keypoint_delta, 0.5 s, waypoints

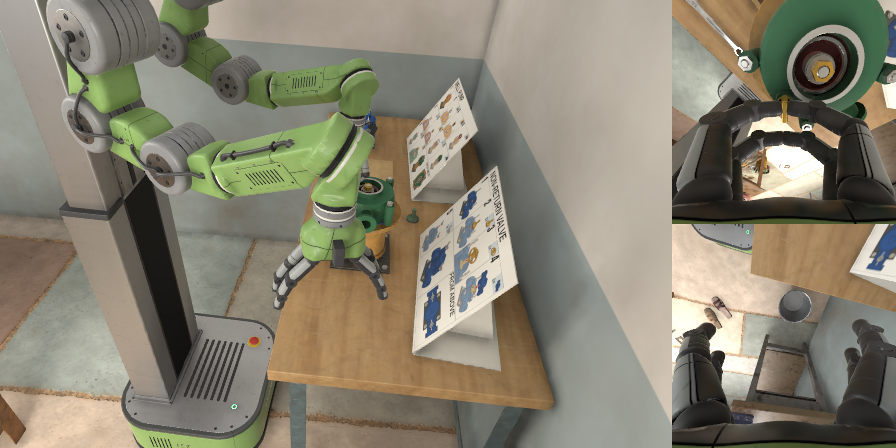R 16 529 494, 0 100 -1, 99 0 17, 126, tips 18 -82 142, 18 82 142, -18 82 142, -18 -82 142. L 48 605 927, -6 100 -5, 68 0 -73, 1, tips 19 8 130, 18 -8 130, -18 -6 129, -18 5 129. Base. Camera 836, 3 62 78, 100 -5 0

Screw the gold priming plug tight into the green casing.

R500500501500500499500500499t500499500i500500500m500500500r500500500 L498501505485499509507499510t500482487i500526479m500523482r500476481 B500500500
